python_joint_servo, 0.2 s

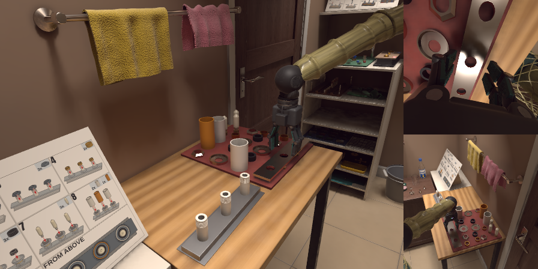R joints 124 24 55 105 -62 -66 -37, 703 -20 892, 0 -1 -100, -98 -20 0, 68. Torso joints 498. Camera 220 677 1315, 74 -54 -41, -61 -79 -6
arm.servo_j([2.169, 0.422, 0.960, 1.827, -1.087, -1.160, -0.647])
arm.gripper.move(0.068)
torso.move(0.498)

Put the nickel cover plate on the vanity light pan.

arm.servo_j([2.165, 0.421, 0.957, 1.828, -1.091, -1.155, -0.650])
